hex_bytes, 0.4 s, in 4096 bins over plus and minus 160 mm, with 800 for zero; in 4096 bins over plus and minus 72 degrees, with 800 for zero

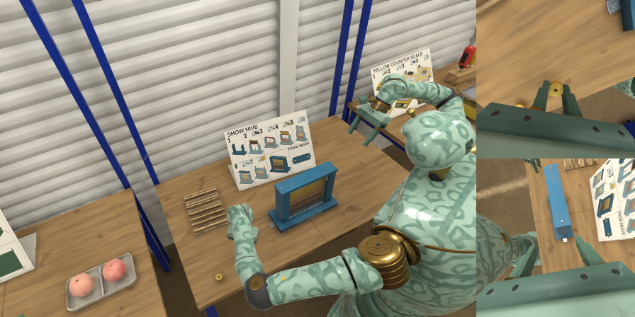R 387 773 864, -47 85 -23, -43 0 90, 74. L -71 1067 593, 1 100 -1, 96 -2 -27, 25. Base. Camera 1139, -7 70 71, 100 9 0

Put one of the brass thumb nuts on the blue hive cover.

8008008008008008005329DF91C5438788AD64AFD9800800800
